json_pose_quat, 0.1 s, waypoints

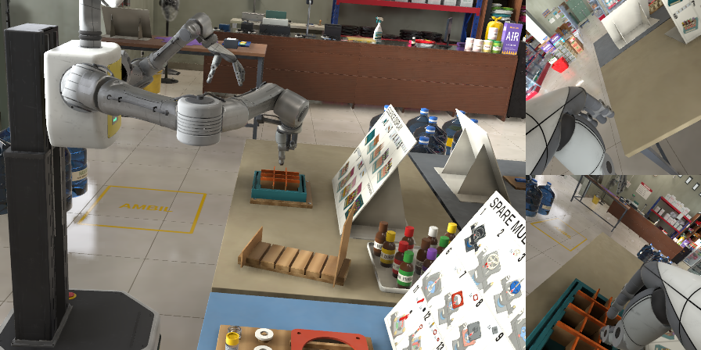R 636 -85 129, 1 15 -99, 12 98 15, 4, tips 16 36 134, 17 65 135, 7 47 80, -11 43 71. L 453 500 246, 0 0 -100, -100 0 0, 104, tips 9 10 133, 25 -112 135, 7 -113 135, -11 -113 131. Base. Camera 447 -1812 655, 7 94 -32, 100 -5 7
{"right": {"position": [0.636, -0.085, 0.129], "rotation": [0.001, 0.059, 0.996, 0.073], "gripper": 0.004, "thumb": [0.016, 0.036, 0.134], "index": [0.017, 0.065, 0.135], "middle": [0.007, 0.047, 0.080], "ring": [-0.011, 0.043, 0.071]}, "left": {"position": [0.453, 0.500, 0.246], "rotation": [0.001, 0.707, -0.707, 0.000], "gripper": 0.104, "thumb": [0.009, 0.010, 0.133], "index": [0.025, -0.112, 0.135], "middle": [0.007, -0.113, 0.135], "ring": [-0.011, -0.113, 0.131]}, "base": [0.000, 0.000, 0.000]}

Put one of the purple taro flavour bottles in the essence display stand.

{"right": {"position": [0.637, -0.085, 0.207], "rotation": [-0.001, 0.055, 0.996, 0.067], "gripper": 0.005, "thumb": [0.017, 0.036, 0.134], "index": [0.017, 0.065, 0.136], "ring": [-0.011, 0.044, 0.071]}, "left": {"position": [0.453, 0.500, 0.247]}}
